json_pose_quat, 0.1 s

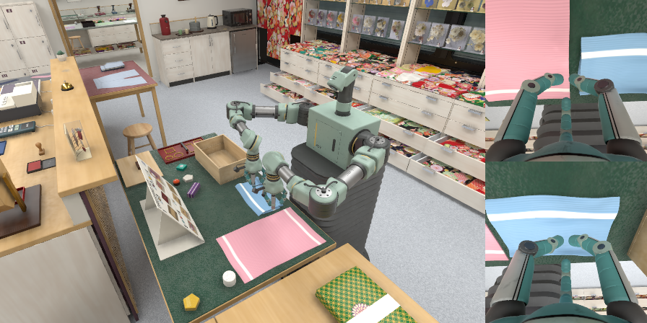R 403 -158 70, -1 0 -100, -55 -84 1, 31, tips 0 -13 146, 12 7 147, -38 22 147. L 412 25 70, -1 0 -100, 45 -89 0, 31, tips 0 14 147, 11 -7 147, -38 -22 147. Base. Camera 998 864 972, -39 -74 -55, -87 49 -4
{"right": {"position": [0.403, -0.158, 0.070], "rotation": [0.003, 0.958, -0.285, -0.003], "gripper": 0.031, "thumb": [0.000, -0.013, 0.146], "index": [0.012, 0.007, 0.147], "middle": [-0.038, 0.022, 0.147]}, "left": {"position": [0.412, 0.025, 0.070], "rotation": [0.001, -0.973, -0.232, 0.003], "gripper": 0.031, "thumb": [0.000, 0.014, 0.147], "index": [0.011, -0.007, 0.147], "middle": [-0.038, -0.022, 0.147]}, "base": [0.000, 0.000, 0.000]}

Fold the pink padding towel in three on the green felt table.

{"right": {"position": [0.443, -0.114, 0.074], "rotation": [-0.001, 0.959, -0.282, -0.001], "middle": [-0.039, 0.022, 0.147]}, "left": {"position": [0.451, 0.069, 0.074], "rotation": [-0.003, -0.972, -0.236, 0.002]}}
